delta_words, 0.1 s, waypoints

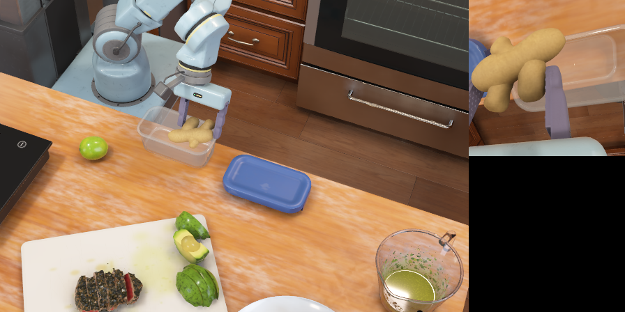R -64 1134 1043, -17 91 -39, -91 1 41, 65. Camera 1244, 2 77 64, 100 -3 0

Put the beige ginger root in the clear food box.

R left 24 up 4 away 37 tipaway 2 cw 7 tipright 1 close 10
